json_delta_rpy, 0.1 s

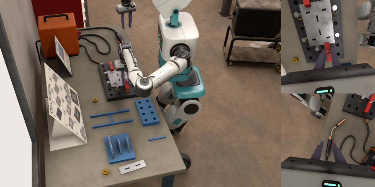R 338 -345 179, 0 0 -100, 95 33 0, 40. L 362 159 72, 0 -2 -100, -98 -18 0, 22. Base. Camera 401 1652 1308, -6 -75 -66, -100 7 2

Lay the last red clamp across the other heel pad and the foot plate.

{"left": {"position": {"x": 0.8, "y": 0.3, "z": -7.3}, "grip": 0.08}}
